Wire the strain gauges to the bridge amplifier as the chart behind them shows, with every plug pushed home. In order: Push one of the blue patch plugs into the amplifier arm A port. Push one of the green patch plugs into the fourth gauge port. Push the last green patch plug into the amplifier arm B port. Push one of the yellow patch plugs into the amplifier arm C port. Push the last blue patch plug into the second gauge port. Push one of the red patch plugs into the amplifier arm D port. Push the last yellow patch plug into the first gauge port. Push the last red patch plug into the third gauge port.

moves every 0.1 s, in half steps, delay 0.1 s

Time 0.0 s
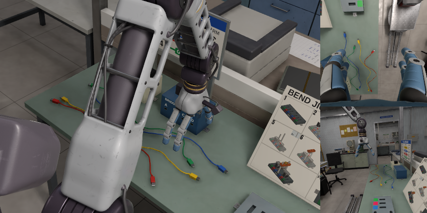C539 R535702470500600500435500424126t518426647i518574647m482574647r482426647e506568413

hold
B501500498
B504500492
B509500484
B514500475
B519500467
B524501459
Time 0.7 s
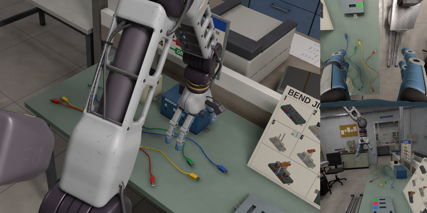C539 R538702471500600500432500427126t518426647i518574647m482574647r482426647e506568416

B529502451
B534504444
B539505438
B543507432
B546510427
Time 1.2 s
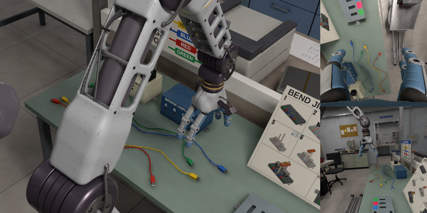C539 R548702472500600500419500441126t518426647i518574647m482574647r482426647e507568425

B549514422
B552517418
B553521415
B553525413
B553529412
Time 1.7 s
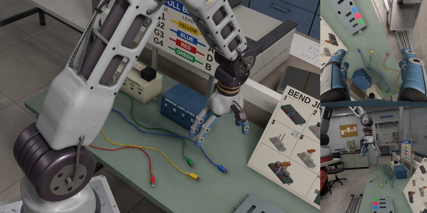C539 R558702467500600500406500467126t518426647i518574647m482574647r482426647e504568434

B552533411
B550536412
B546538413
B542540415
B538540417
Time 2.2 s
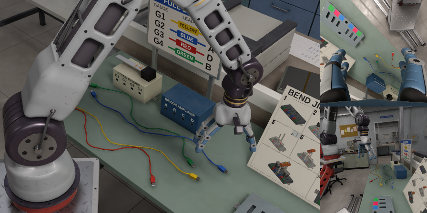C539 R558702454500600500400500497126t518426647i518574647m482574647r482426647e496568438

B534540421
B529539426
B524537431
B520534436
B516530442
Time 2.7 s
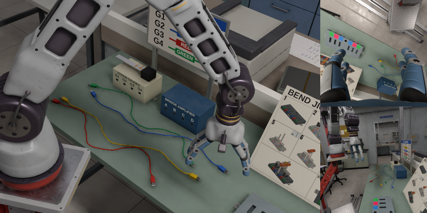C539 R551702438500600500403500524126t518426647i518574647m482574647r482426647e486568438

B513527449
B510523457
B507519465
B505514473
B503510481
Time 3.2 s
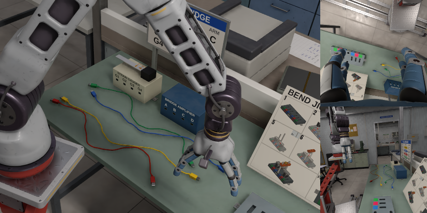C539 R543702426500600500408500539126t518426647i518574647m482574647r482426647e480568437

B501506490
hold
hold
hold
hold
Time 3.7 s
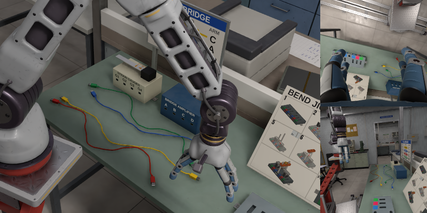C539 R542702424500600500409500541126t518426647i518574647m482574647r482426647e479568436

hold
R506512519500504500500t500503500i500497500m500497500r500503500
R512526535500512500500t500507500i500493500m500493500r500507500
R517536552500522500500t500510500i500491500m500491500r500509500
R518538554500532500500t500510500i500490500m500490500r500510500
R520540558500536500500t500508500i500490500m500490500r500510500
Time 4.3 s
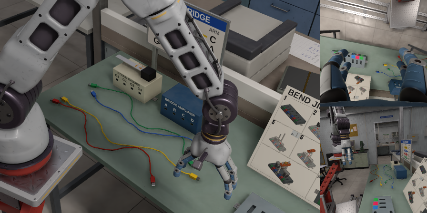C539 R544707431500600500414500551114t518435647i518565647m482565647r482435647e485571440

R520540558501538498500t500506500i500490500m500490500r500510500
R520540558501538498500t500505500i500489500m500489500r500511500
R520540558500538500500t500506500i500489500m500489500r500511500
R520542558500538500500t500507500i500489500m500489500r500511500
R518540557500538500500t500508500i500489500m500489500r500511500
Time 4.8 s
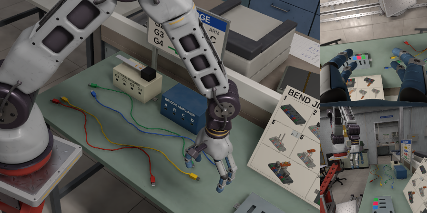C539 R549717446500600499436500577086t518446647i518548647m482548647r482452647e494578448

R518540557501538498500t500508500i500489500m500489500r500511500
R520540558501538498500t500508500i500489500m500489500r500511500
R521540557500540500500t500508500i500489500m500489500r500511500
R518540557502540501500t500508500i500489500m500489500r500511500
R518540557502538501500t500509500i500488500m500488500r500512500
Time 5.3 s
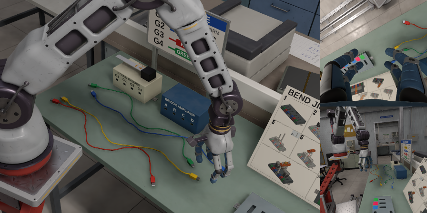C539 R554727460500600499462501593060t518458647i518534647m482534647r482466647e500585455

R518542557501538498500t500510500i500494500m500494500r500506500
R521542557501538498500t500511500i500494500m500494500r500506500
R519540556501538498500t500511500
R519540556500538500500t500506500
R518542557500538500500i500498499m500498499r500502499
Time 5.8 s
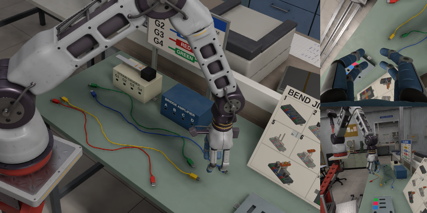C539 R559738475500600500499500600030t518475647i518522647m482522647r482478647e508597466

R518542557500538500500t500503500i500500499m500500499r500500499
R518542557500538500500
R518542557501538498500m500501500
R519544556501538498500
R519544556500538500500
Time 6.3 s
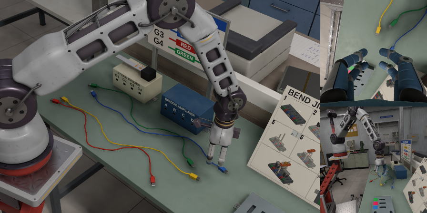C539 R564749490500600500532500595026t518479647i518521646m482521646r482479646e513608476

R519544556500538500500
R518544554500538500500
R518544554501538498500
R518548554501538498500
R517548552501536498500
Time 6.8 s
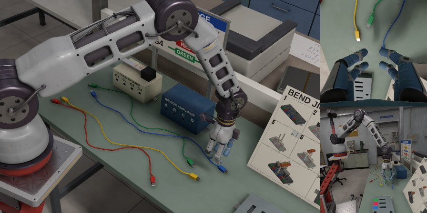C539 R568760504500600500562500579026t518479647i518521646m482521646r482479646e516622485

R514546542500526500500
R511540530500516500500
R506526516
hold
hold
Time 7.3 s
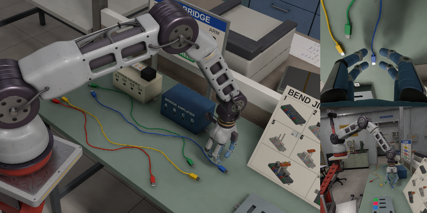C539 R571770512500600499574501567026t518479647i518521646m482521646r482479646e518632489

hold
R501512496t500498499i500502500m500502500r500498500
R503526492
R504538491t500498500
R504538491
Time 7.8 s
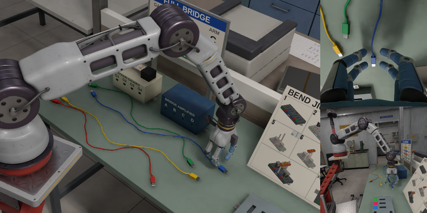C539 R571773511500600499574500567029t518477646i518523646m482523646r482477646e518634489

R502536494
R501530498
R502522501
R500516500
R498510499
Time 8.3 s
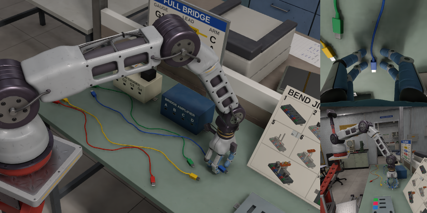C539 R572780510500600500574500567030t518477647i518523646m482523646r482477646e520641489

Ri500500501
Rt500501500m500500501r500500501
hold
Rt500502500i500499501r500501501
R497504500t500505500i500496500m500496500r500504500
R496500502i500495500m500495500r500505500
R496498502t500505500i500495500m500495500r500505500
Rt500505500i500495500m500495500r500505500
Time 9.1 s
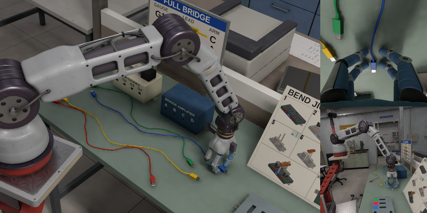C539 R571780511500600500574500567020t518482647i518518646m482518646r482481646e520641489

Rt500505500i500495500m500495500r500505500
Rt500505500i500495500m500495500r500505500
R500500500t500505500i500495500m500495500r500505500
Rt500505500i500495500m500499500r500502500
Rt500505500i500495500r500500499
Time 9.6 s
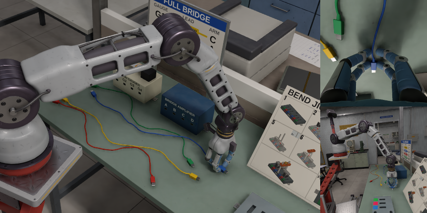C539 R571780511500600500574500567005t518490647i518511647m482514647r482486647e520640489

Rt500505500i500495500
Rt500505500i500495500
Rt500506499i500494499
Rt500507499i500493499r500499500
Rt500503498i500497498
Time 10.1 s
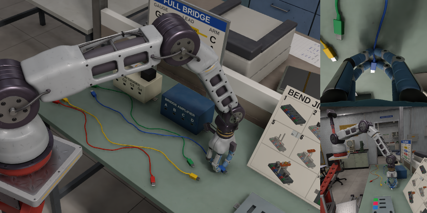C539 R571780511500600500574500567000t518494648i518508648m482514647r482485646e520640489

Rt500514492i500480490m500482492r500517493
Rt500525485i500465478m500466481r500533483
Rt500532478i500456466m500458471r500541473
R500492500t500531479i500458467
R500478500
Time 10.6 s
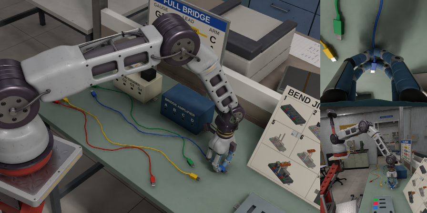C539 R571780511500600500574500567000t519497646i518505646m482512646r482488645e520640489

R499458502500496500500t500529480m500459472r500539474
R496442502500488500500i500459468
R492430504500478500500
R489428505500468500500
R483430510500462500500
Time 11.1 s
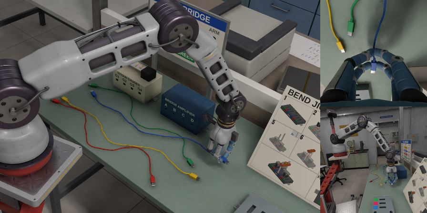C539 R570765511500600500564500577000t519497646i518506647m482512646r482488645e517627488

R472436515500460500500
R460448521500460500500
R449466527499460502500
R441482534499460502500
R439492537500460500500
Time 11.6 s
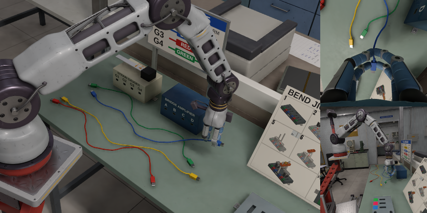C539 R560754517500600500533500594000t519497646i518506647m482512646r482488645e509614492

R439496540502460501500
R439496540502460501500
R440498543499460502500
R440498543500460500500
R440500543500460500500
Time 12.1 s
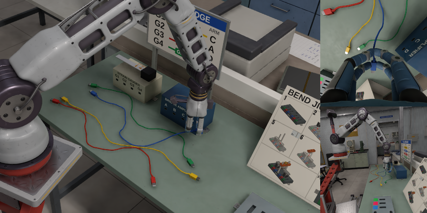C539 R544753528500600500498500600000t519497646i518506647m482512646r482488645e502609500

R441498541500460500500
R441500544500460500500
R441500544500460500500
R440502543500460500500
R441502544499460502500
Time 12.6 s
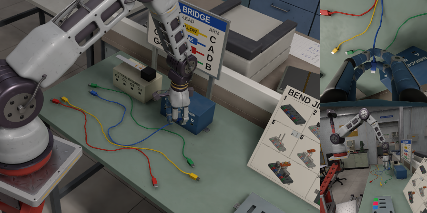C539 R529753539501600500463500593000t519497646i518506647m482512646r482488645e494607509

R441502544499460502500
R443504545502460501500
R445508546502460501500
R448512549500460500500
R456522547500460500500
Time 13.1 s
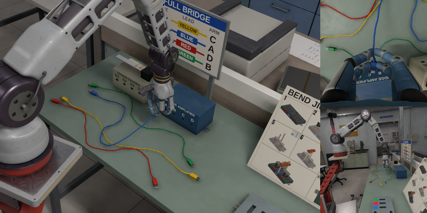C539 R516754549500600500435500576000t519497646i518506647m482512646r482488645e487607516

R470536545500460500500
R489550539500464500500
R506558533500470500500
R515556523502480501500
R516546516502490501500
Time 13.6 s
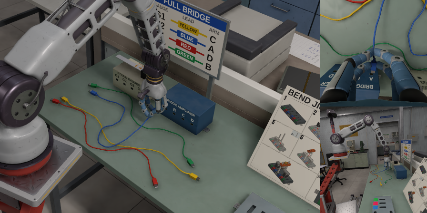C539 R512767560500600499414500552000t519497646i518506647m482512646r482488645e485620525

R510528510
R505514503
hold
R500500500
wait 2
R505500506500502500500
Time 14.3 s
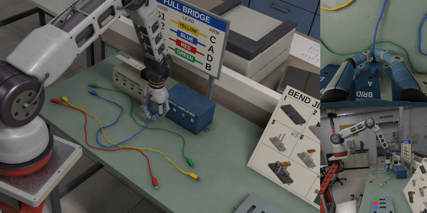C539 R514771561500600500414500551000t519497646i518506647m482512646r482488645e486624526

R511500513500506500500
R516500516496510502500
R516498516491510506500
R514498515492506504500
R511500513496502502500
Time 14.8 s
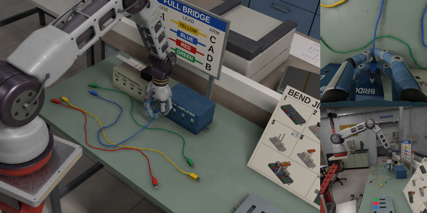C539 R517770565497600496417500556000t519497646i518506647m482512646r482488645e487627527

R507500510
R506500509
R507500507
R507500507
hold
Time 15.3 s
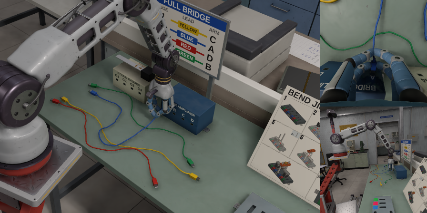C539 R518771566497600495417500556000t519497646i518506647m482512646r482488645e487629528

hold
R504500505
hold
hold
R506498509
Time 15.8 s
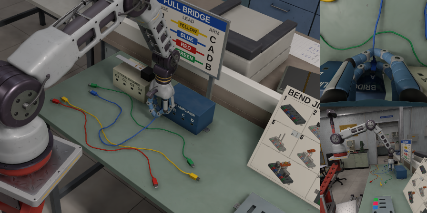C539 R519771566497600495417500556000t519497646i518506647m482512646r482488645e487629528

R511498513
R512500514
R513498517
R514498518
R516498522
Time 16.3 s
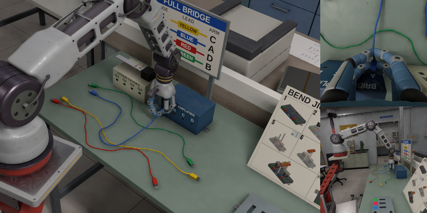C539 R519771568496600494417500556000t519497646i518506647m482512646r482488645e487631528

hold
R511498515
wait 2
R506498509t500525483i500463472m500463476r500535478
R500498503t500509493i500481487m500479489r500520490
R499498502t500490500i500506498m500501499r500499500
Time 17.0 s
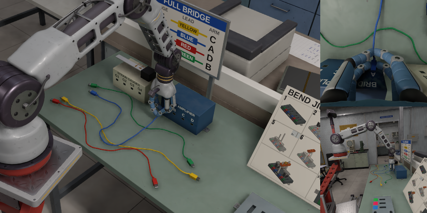C539 R520771568497600495417500556000t519497646i518506647m482512646r482488645e487630528

R500496503t500483501i500515500m500509500r500492501
R499482502503500500500t500484501m500510500r500491501
R493464500504498498500t500491501m500508501r500492501
R476448493505494496500m500503501r500494501
R455444490505486496500r500499500
